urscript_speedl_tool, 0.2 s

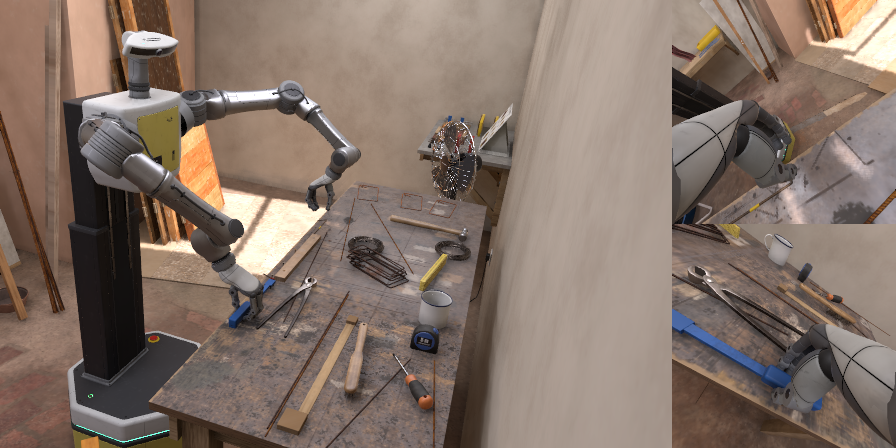R -165 849 1277, -2 100 8, 95 5 -32, 19, tips 15 26 134, 25 61 135, 6 62 134, -11 61 132. L 23 823 2011, 16 99 -6, 92 -17 -34, 32, tips 15 -27 134, 25 -74 136, 7 -75 135, -11 -75 131. Base. Camera 865, 4 41 91, 100 -9 0

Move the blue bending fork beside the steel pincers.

speedl(in_tool([0.004, -0.010, -0.040, 0.00, 0.00, 0.02]), a=5) # right
rq_move(245) # right
set_thumb([0.000, 0.000, 0.000]) # right
set_index([0.000, 0.000, 0.000]) # right
set_middle([0.000, 0.000, 0.000]) # right
set_ring([0.000, 0.000, 0.000]) # right
speedl(in_tool([-0.002, 0.001, 0.000, 0.00, 0.00, 0.00]), a=5) # left
rq_move(177) # left
set_thumb([0.000, 0.000, 0.000]) # left
set_index([0.000, 0.000, 0.000]) # left
set_middle([0.000, 0.000, 0.000]) # left
set_ring([0.000, 0.000, 0.000]) # left
set_base([0.000, 0.000, 0.00])
